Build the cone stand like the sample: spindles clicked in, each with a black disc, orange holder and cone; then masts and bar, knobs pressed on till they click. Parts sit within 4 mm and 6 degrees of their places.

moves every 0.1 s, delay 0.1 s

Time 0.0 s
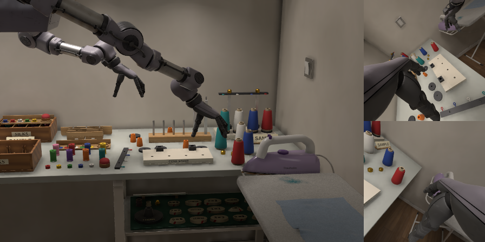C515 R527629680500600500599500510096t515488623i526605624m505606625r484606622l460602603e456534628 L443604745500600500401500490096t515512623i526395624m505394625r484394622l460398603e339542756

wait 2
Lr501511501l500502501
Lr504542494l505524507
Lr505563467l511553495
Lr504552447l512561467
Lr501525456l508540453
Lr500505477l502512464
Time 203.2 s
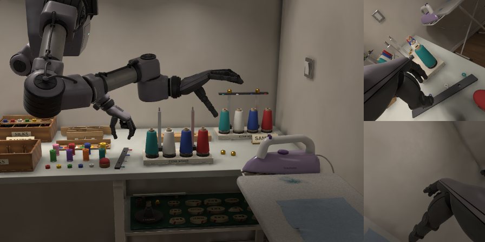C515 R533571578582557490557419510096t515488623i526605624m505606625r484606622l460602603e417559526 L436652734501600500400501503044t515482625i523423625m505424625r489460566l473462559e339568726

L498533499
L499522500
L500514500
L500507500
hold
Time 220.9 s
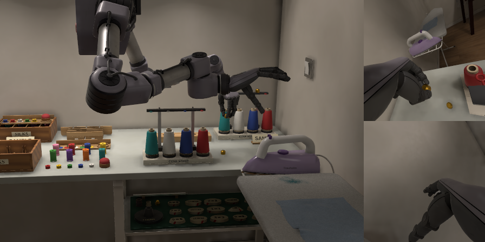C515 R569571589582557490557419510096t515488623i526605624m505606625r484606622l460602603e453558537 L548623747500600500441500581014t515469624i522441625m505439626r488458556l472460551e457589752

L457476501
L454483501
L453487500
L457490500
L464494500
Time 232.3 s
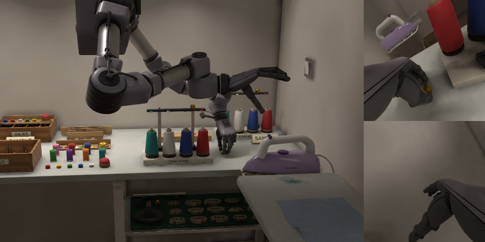C515 R569571589582557490557419510096t515488623i526605624m505606625r484606622l460602603e453558537 L549671752500600500464500593030t515475625i522430625m505431625r489460566l473462559e482581745

Lt500495500i500505500m500505500
Lt500495500i500505500m500505500
Lt500495500i500505500m500505500
Lt500499500i500505500m500506500
Lt500496499i500501500m500502499
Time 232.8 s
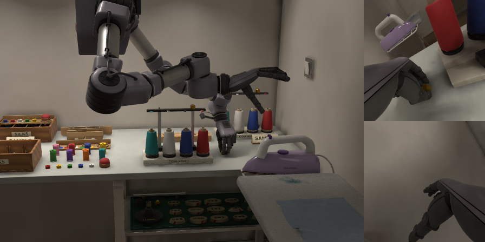C515 R569571589582557490557419510096t515488623i526605624m505606625r484606622l460602603e453558537 L549671752500600500464500593017t515470625i522438626m505438626r489460566l473462559e482581745

Lt501489496i500504498m500504497r500500498l500500498
Lt502481494i500506498m500506497r500500497
Lt502482494i499507497m500507496l500500497
Li499508498m500508497r500500497
L500496500i499509497m500509496r500500497l500500498
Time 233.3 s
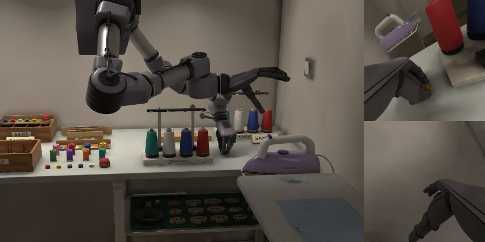C515 R569571589582557490557419510096t515488623i526605624m505606625r484606622l460602603e453558537 L549671752500600500464500593014t515467624i522438625m505438625r489460563l473462557e482581745

L500490500l500500498
L500482500r500500497l500500498
L499474500
L498463500500499500500r500499497l500499498
L497455500
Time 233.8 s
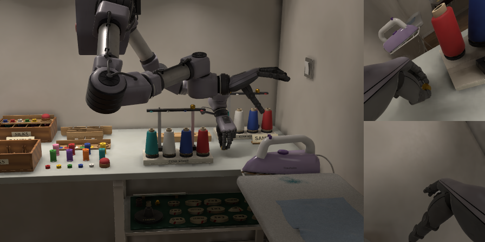C515 R569571589582557490557419510096t515488623i526605624m505606625r484606622l460602603e453558537 L548662751500600501464500593014t515467624i522438625m505438625r489460559l473462554e472586746

L495451499499499500500
L494449500499498500500t501484495r500499498l500499498
L490448499499497500500
L487448499500497501500
L483451498500495501500
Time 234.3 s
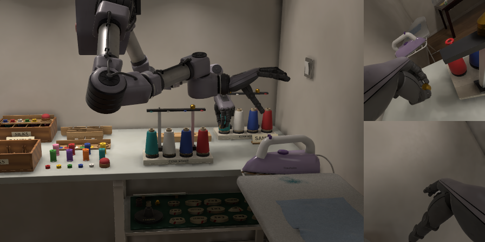C515 R569571589582557490557419510096t515488623i526605624m505606625r484606622l460602603e453558537 L545637751501600500461500592014t515468624i522438625m505438625r488458556l472461552e462588751

L478453498499494500500
L470458497499492500500
L465463496499490501500
L465469495499490501500
L469473496499492500500
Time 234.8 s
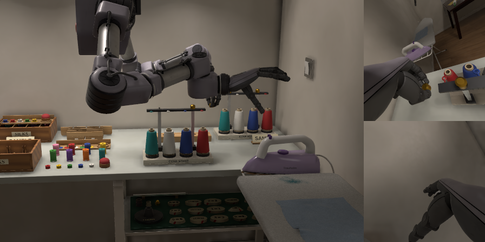C515 R569571589582557490558419510096t515488623i526605624m505606625r484606622l460602603e453558537 L532613750500600501450499586014t515468624i522438625m505438625r488458556l472461551e444584767

L476480497499494500500
L483486498499496500500
L492493498499498500500
hold
hold
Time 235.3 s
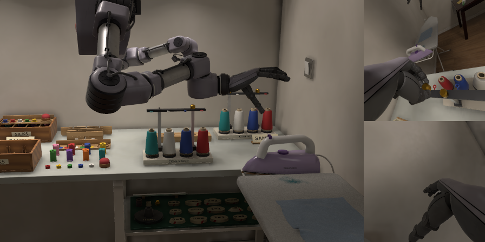C515 R569571590582557490558419510096t515488623i526605624m505606625r484606622l460602603e453558537 L520604748500600501441500581014t515468624i522438625m505438625r488458556l472461551e430570783

hold
B499500500
B491500500
L499500500 B478500500
B463500500
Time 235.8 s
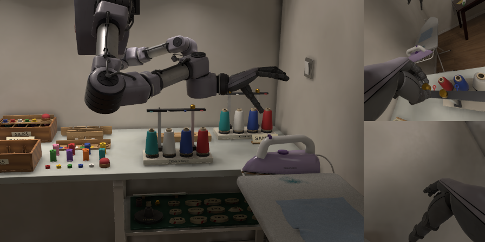C515 R567570589582556490557419510096t515488623i526605624m505606625r484606622l460602603e451558537 L519603748501600500441500581014t515468624i522438625m505438625r488458556l472461551e428570783

B451500500
B444501500
B441501500
B443501500
B449500500
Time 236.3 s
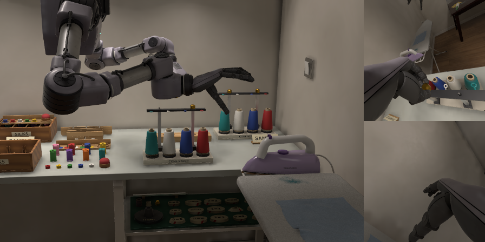C515 R539571587582557490558419510096t515488623i526605624m505606625r484606622l460602603e426558534 L490604745500600500441500581014t515468624i522438625m505438625r488458556l472461551e403570781

B460500499
B476500499
B490500500
hold
hold
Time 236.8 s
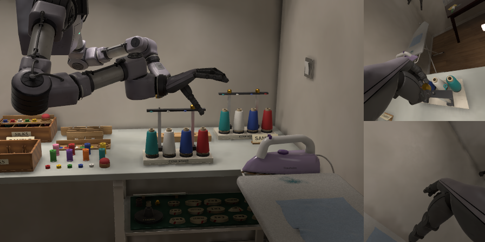C515 R523571585582557490557419510096t515488623i526605624m505606625r484606622l460602603e407558533 L475604744500600500441500581014t515468624i522438625m505438625r488458556l472461551e384570779

hold
hold
hold
L501506499
L502513499
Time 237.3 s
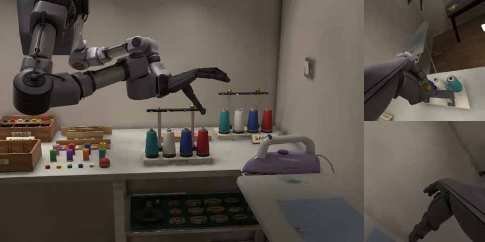C515 R524571585582557490557419510096t515488623i526605624m505606625r484606622l460602603e408558533 L476604744500600500441500581014t515468624i522438625m505438625r488458556l472461551e385570779

L502518499
L501518500
L500514500
L500509500
L500504500
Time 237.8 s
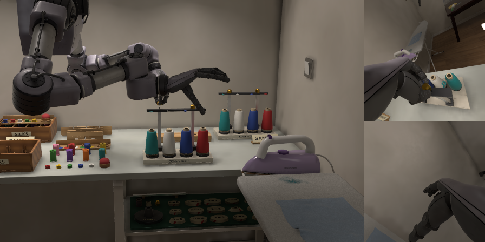C515 R524571585582557490557419510096t515488623i526605624m505606625r484606622l460602603e408558533 L476612743500600500441500581014t515468624i522438625m505438625r488458556l472461551e385577771

hold
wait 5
L501500500
hold
hold
hold
